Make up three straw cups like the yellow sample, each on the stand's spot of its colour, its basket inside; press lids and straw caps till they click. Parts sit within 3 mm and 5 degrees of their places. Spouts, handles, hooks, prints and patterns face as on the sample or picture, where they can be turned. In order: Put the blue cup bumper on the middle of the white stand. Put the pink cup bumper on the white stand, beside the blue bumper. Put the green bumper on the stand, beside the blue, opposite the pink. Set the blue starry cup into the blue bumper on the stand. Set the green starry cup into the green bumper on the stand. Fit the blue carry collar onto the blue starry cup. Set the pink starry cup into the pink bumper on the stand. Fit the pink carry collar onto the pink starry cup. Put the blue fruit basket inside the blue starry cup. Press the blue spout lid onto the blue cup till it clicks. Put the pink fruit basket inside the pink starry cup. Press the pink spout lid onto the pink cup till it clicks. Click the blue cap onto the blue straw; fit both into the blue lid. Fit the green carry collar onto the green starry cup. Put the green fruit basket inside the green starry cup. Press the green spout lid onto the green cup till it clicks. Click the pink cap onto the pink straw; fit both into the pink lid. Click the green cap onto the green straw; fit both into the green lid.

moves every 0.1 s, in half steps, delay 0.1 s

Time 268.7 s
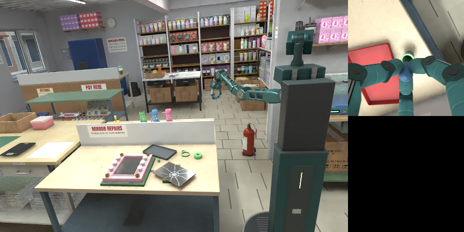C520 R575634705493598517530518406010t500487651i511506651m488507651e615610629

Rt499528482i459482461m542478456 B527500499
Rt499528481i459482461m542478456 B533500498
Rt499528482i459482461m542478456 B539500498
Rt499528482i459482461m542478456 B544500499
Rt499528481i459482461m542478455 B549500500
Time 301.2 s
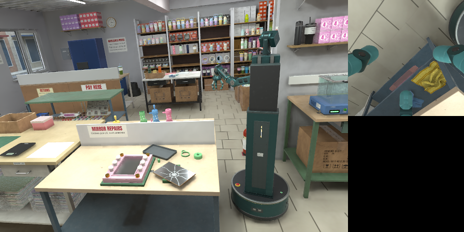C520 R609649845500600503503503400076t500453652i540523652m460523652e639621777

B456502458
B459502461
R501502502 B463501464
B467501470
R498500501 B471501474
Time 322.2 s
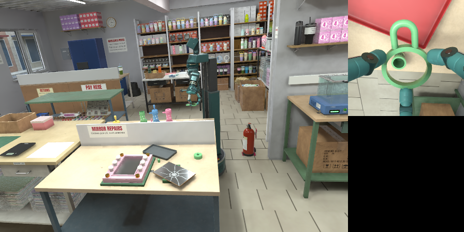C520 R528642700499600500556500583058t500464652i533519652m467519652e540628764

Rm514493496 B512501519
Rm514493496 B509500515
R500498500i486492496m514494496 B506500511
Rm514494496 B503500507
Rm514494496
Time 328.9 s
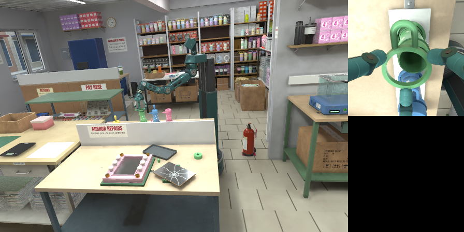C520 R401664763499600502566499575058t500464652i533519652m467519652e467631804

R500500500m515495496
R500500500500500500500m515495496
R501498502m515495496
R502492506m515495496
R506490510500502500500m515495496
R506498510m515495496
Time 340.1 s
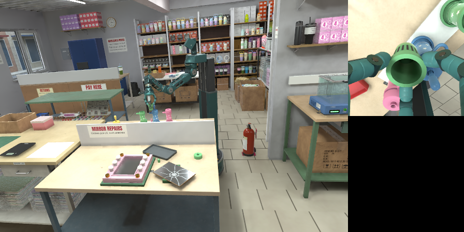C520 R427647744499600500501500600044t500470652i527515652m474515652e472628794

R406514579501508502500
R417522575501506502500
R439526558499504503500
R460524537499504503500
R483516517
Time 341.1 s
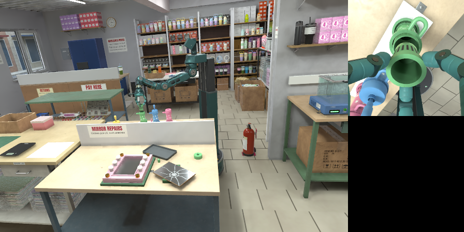C520 R402653766498600500508500600044t500470652i527515652m474515652e461621808

R500508500501500497500
R500516500500500496500
R500518500
R500518500
R501518502
R500518500
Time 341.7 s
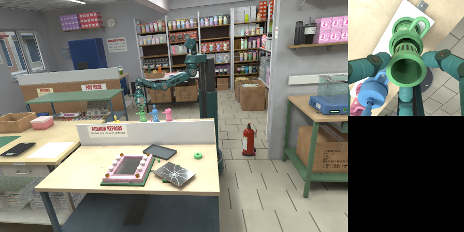C520 R402657766500600500508500600044t500470652i527515652m474515652e461621808

R500522500
R500530500
R500538500
R500542500
R500538500
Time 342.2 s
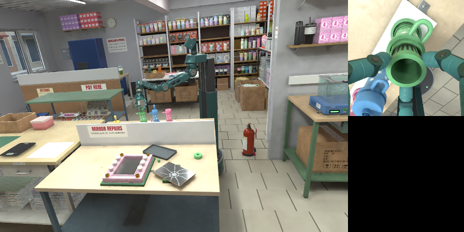C520 R402664766500600500508500600044t500470652i527515652m474515652e462625808

R502530499
R502516499
hold
R500502500
hold
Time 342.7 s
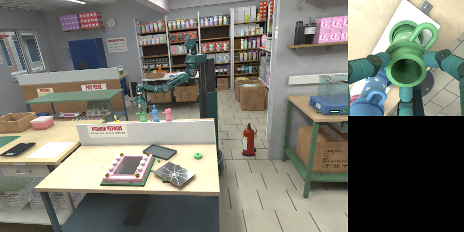C520 R403670766500600500508500600043t500470652i527515652m474515652e463628809

hold
R500500500t500508497i490495496m510494496
Rt500503499i496498499m504498499
Rt500499500i501500500m499500500
Rt500499500
Rt500498500i501501500m499501500
Rt500498500i502501500m498501500
Rt500494500i505503500m494503500
Rt500494500i506503500m494504500
Rt500495500i504502500
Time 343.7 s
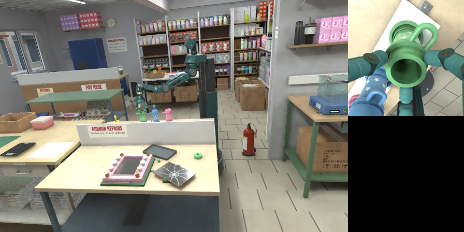C520 R402670766500600500508500600055t500464652i531518652m469518653e463628809

R500498500
R500488500
R500474500t500498500i502501500m498501500
R499456498t500495500i504502500m496502500
R499442498
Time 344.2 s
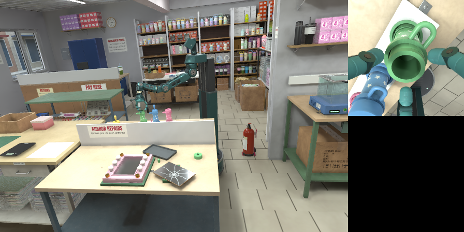C520 R402667766500600500508500600063t500460652i535520652m465520653e463627809

R500444500
R503458501
R500478500
R500492500
hold
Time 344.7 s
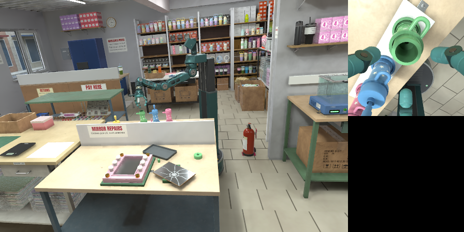C520 R402656766500600500508500600070t500456652i537522652m463522653e461621808

hold
hold
B499500498
B496500493
B492500487
B489500480
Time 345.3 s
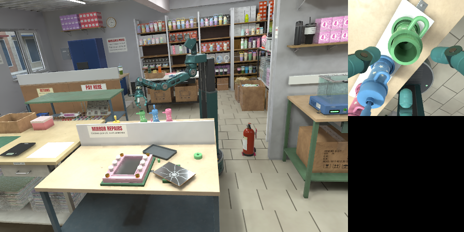C520 R402657767500600500509500600070t500456652i537522652m463522653e461621809

B486500475
R501498502 B483501468
R499498503 B479501463
B476501458
B473501454
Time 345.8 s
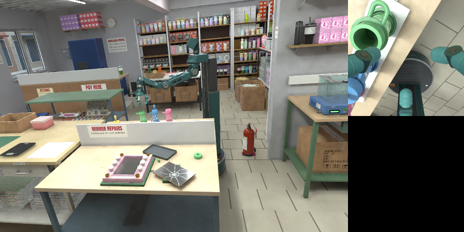C520 R402656786500600500519500598070t500456652i537522652m463522653e465621821

B470501448
B467502443
R501500502 B465502438
B463502434
B461503431
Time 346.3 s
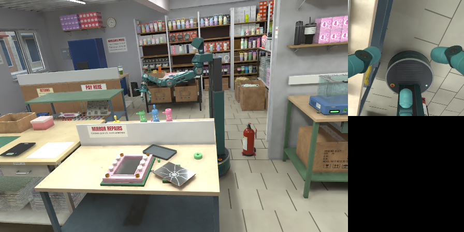C520 R408656822500600500538500593070t500456652i537522652m463522653e477621845

B458503427
B456503424
B455503422
R502498499 B454504418
B452504416
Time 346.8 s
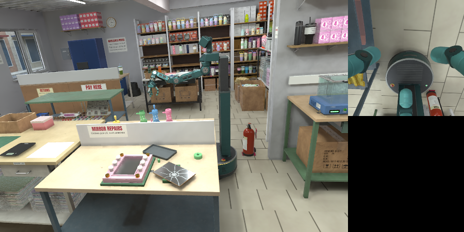C520 R428656869500600500561500579070t500456652i537522652m463522653e500621872

R500500500 B451504415
B451504415
B450504413
B449505412
B449505412
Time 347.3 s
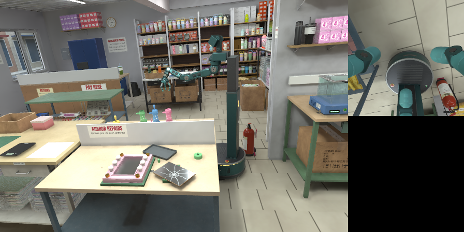C520 R465656915500600500583500556070t500456652i537522652m463522653e535621895

B450505413
B450504414
B450504415
B451504416
B453504417
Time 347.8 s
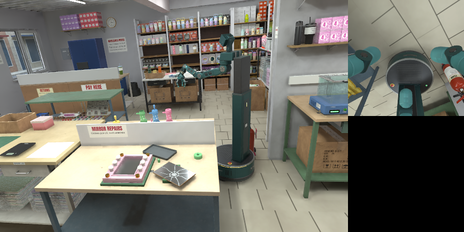C520 R517656947500600499596500527070t500456652i537522652m463522653e576621906

B454504419
B456504423
B457504426
B459504430
R497500499 B461504434
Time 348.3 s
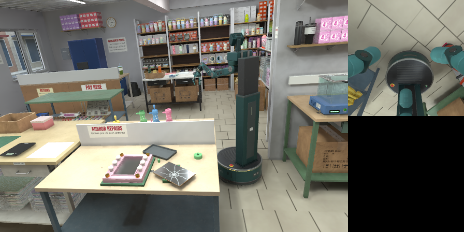C520 R571656961500600500600500497070t500456652i537522652m463522653e616621905

B464503438
B466503443
B469503448
B471502453
R497500499 B474502460
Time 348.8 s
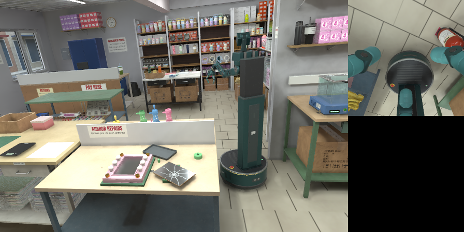C520 R615656960500600500597500474070t500456652i537522652m463522653e646621895

B477502465
B481502470
R497502503 B484501476
R497502503 B487501481
B490501484
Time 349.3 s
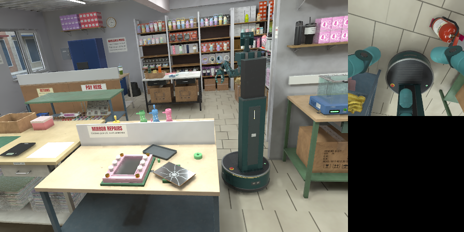C520 R640656954500600500592500461070t500456652i537522652m463522653e661621886

R497500499 B494501489
B497501494
hold
hold
hold
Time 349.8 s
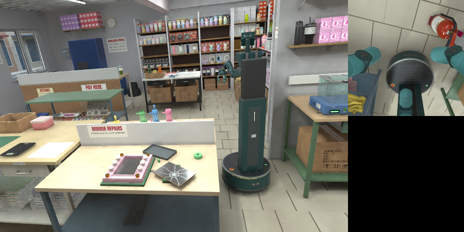C520 R645656952500600500591500458070t500456652i537522652m463522653e665621883

hold
hold
hold
hold
hold
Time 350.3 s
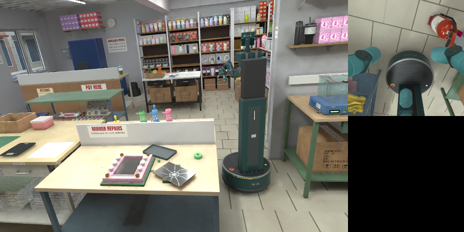C520 R646656952500600500591500458070t500456652i537522652m463522653e665621883

B499500500
B496500499
B490500499
B482500499
B475500500
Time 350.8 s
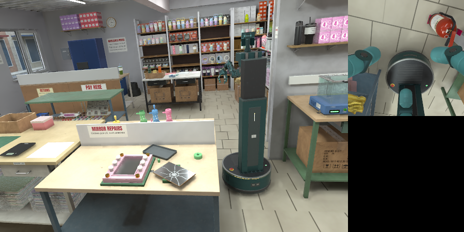C520 R648657950500600500590500457070t500456652i537522652m463522653e666621881

B469500501
B462499501
B456499500
B451499498
B446499495
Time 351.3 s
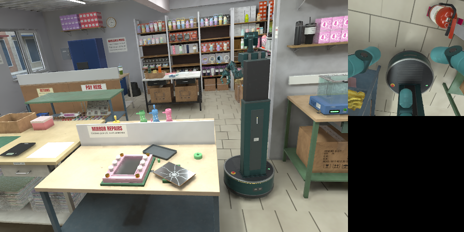C520 R653656931500600500589500454070t500456652i537522652m463522653e670621864

B441499493
B437499490
B434499489
B430499488
B428500486
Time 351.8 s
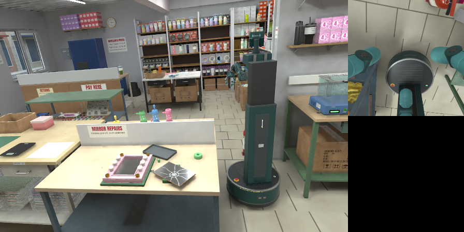C520 R660656899500600500588500452070t500456652i537522652m463522653e674621832

B426500484
B425500484
B424500484
B425501483
B426501484
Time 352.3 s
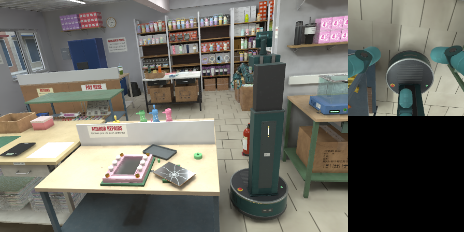C520 R668656860500600500585500447070t500456652i537522652m462522653e679621793

B427500486
B429500487
B431500486
B435501485
B439501487
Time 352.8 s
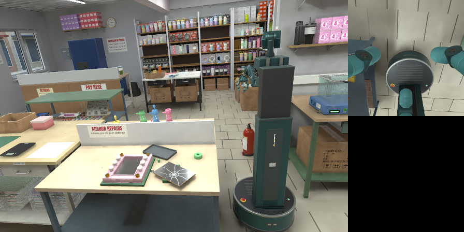C520 R674656823500600500582500443070t500456652i537522652m462522653e681621755

B444500489
B448500492
B454500491
B459500490
B466500493
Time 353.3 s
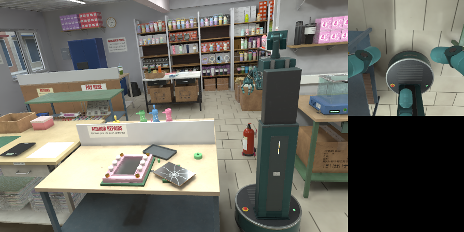C520 R678656795500600500580500440070t500456652i537522652m462522653e682621726

B472500494
B479500496
B486500497
B493500499
hold
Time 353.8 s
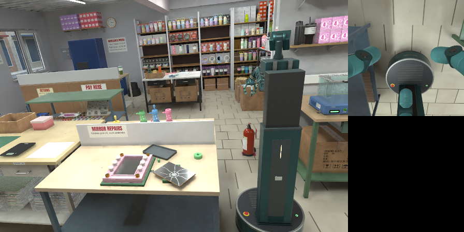C520 R679656783500600500579500439070t500456652i537522652m462522653e683621712

hold
hold
hold
hold
hold
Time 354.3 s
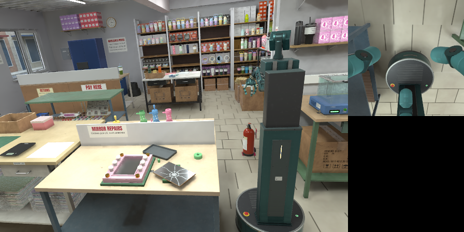C520 R679656783500600500579500439070t500456652i537522652m462522653e683621711

hold
hold
R481500495500498500500
R458498484500496500500
R427494470500492500500
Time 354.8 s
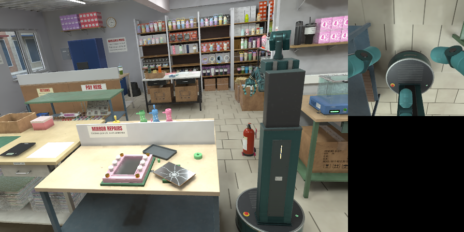C520 R677656783500600500580500440070t500456652i537522652m462522653e682622711

R403494460500488500500
R387494451500486500500
R385494446498486501500
R385492441498484501500
R388492438498484501500
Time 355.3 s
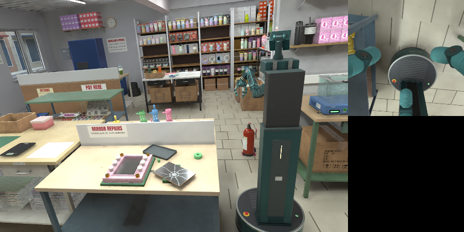C520 R650654771500600500586500449070t500456652i537522652m462522653e668634708

R390492435500482500500
R393494434500482500500
R404494440498484501500
R413492446499488503500
R410490444502486506500
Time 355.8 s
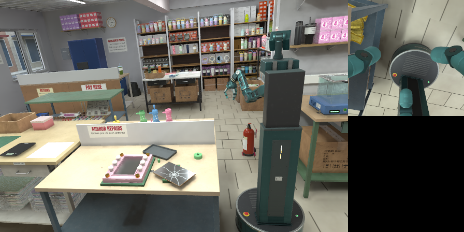C520 R623653755500600501593500462070t500456652i537522652m462522653e652641702

R402488439505484507500
R395488433505484507500
R396488429505482507500
R398488424502482506500
R403488419502482506500
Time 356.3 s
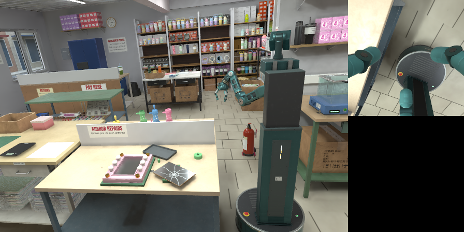C520 R597649738494600505597507476070t500456652i537522652m462522653e637644695

R406490416500480506500
R408490411500478506500
R413490407500478504500
R416490404501478502500
R421490400501478502500
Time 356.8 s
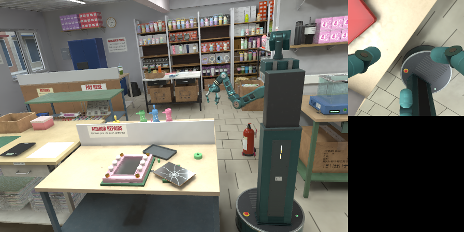C520 R572647715490599504599511495070t500456652i537522652m462522653e622646684

R424490396499478503500
R429492394498478501500
R433494393497476499500
R438496389499476498500
R442496387499476498500
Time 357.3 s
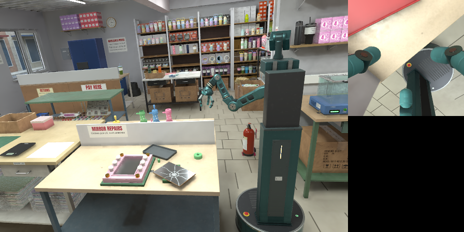C520 R553645687489599501598510515070t500456652i537522652m462522653e609644671

R446496381499476496500
R450496380500476494500
R456498380500476494500
R462500379502476493500
R469500381501476491500
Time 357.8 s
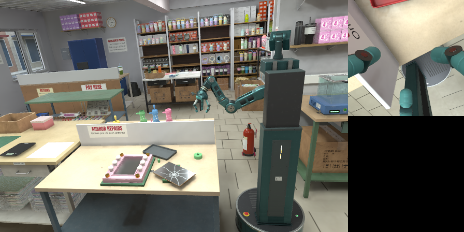C520 R540644656494600499593506536070t500456652i537522652m462522653e598641653

R475502385501478491500
R476502392500480494500
R471502397501482497500
R467502391500482500500
R467508386498484501500
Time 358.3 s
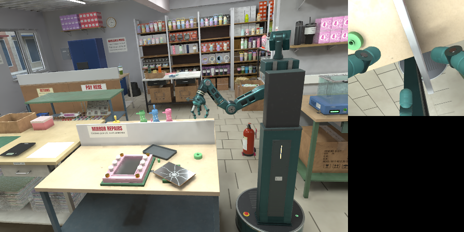C520 R533645627501600501585499553070t500456652i537522652m462522653e592636635

R473526397498486501500
R480550415501488502500
R484580431501490502500
R487600439498492501500
R488610440498492501500
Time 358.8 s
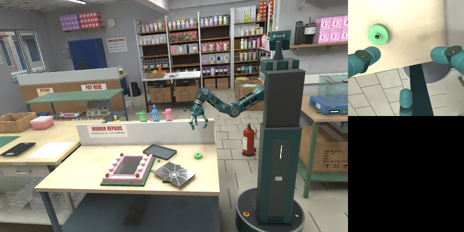C520 R527658603500600501578499563070t500456652i537522652m462522653e593637621

R490612440499492503500
R491610443501494502500
R493602449500494500500
R495580464
R497556480499498503500
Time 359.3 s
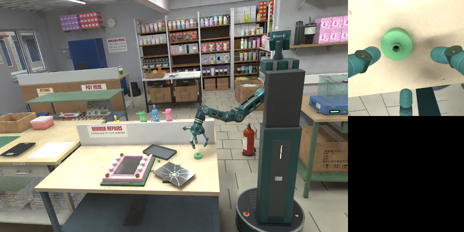C520 R524686588501600501574499567070t500456652i537522652m462522653e599645615

R499528492
hold
hold
hold
R500500500
R496508500
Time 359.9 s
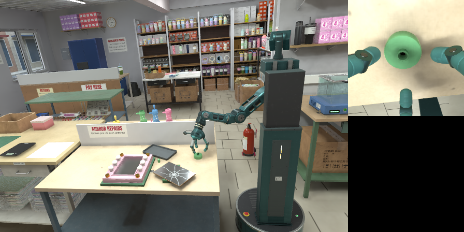C520 R524691586500600500574500568070t500456652i537522652m462522653e600646614

R490524495
R490536495500498500500
R494542496
R497540499t500505500i496498500m504497500
R500530500
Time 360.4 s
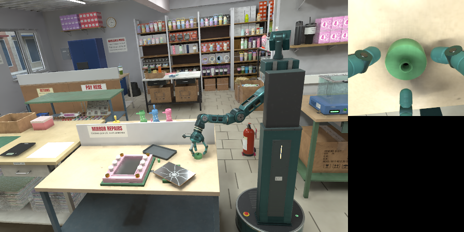C520 R522698586500600500573500568070t500456652i537522652m462522653e599645613

R501518502t500505500i496498500m504497500
Rt500505500i496498500m505497500
R500502500t500505500i496498500
Rt500505500i496498500m505497500
Rt500499500i499500500m501500500
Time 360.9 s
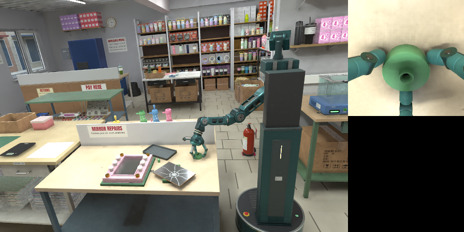C520 R522702586500600500573500568057t500463652i532519652m468518653e599645613

Rt500510497i488493496m513492495
Rt500520493i475486490m526485489
R500490500t500532485i463479478m538478477
R500472500t500539480i456474469m545474468
R500442500t500539480m545474467
R502412499
